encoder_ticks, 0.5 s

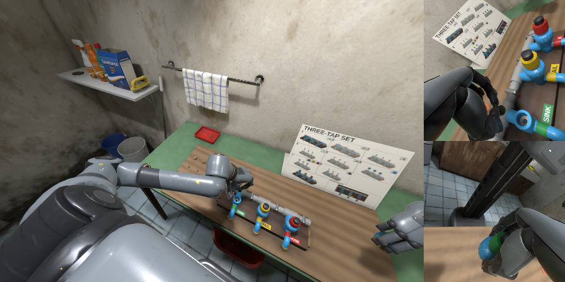R joints 66 85 -76 97 128 -91 -120, 453 -362 211, 2 1 -100, -77 64 -1, 36, tips 17 20 123, 26 73 125, 6 71 124, -14 43 56. L joints 21 57 -56 132 24 -57 37, 444 75 133, 2 0 -100, -77 63 -2, 0, tips 18 -33 107, 24 -52 109, 6 -44 69, -13 -41 60. Torso joints 744. Base. Camera 122 40 702, 63 35 -69, 48 -88 0
2795,3016,1182,3148,3509,1014,683,36,17,20,123,26,73,125,6,71,124,-14,43,56,2283,2700,1411,3549,2326,1401,2470,0,18,-33,107,24,-52,109,6,-44,69,-13,-41,60,744,0,0,2048

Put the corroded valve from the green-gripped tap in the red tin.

2796,3017,1182,3149,3509,1014,685,21,19,39,119,25,61,122,6,63,121,-13,43,56,2340,2675,1478,3401,2348,1435,2509,0,18,-35,106,24,-50,108,6,-44,69,-13,-41,60,743,0,0,2048
